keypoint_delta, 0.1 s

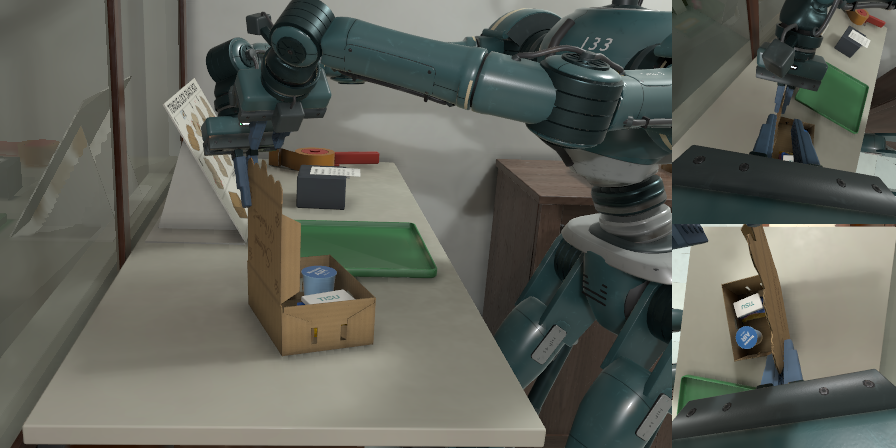R -114 296 1070, 18 91 -38, -93 3 -37, 3. L -86 192 1003, -25 71 66, 93 -2 37, 22. Base. Camera 471, 1 29 96, 100 -4 0

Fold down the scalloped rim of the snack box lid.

R500500500496500498504500501 L500507496494500497503500500 B500500500
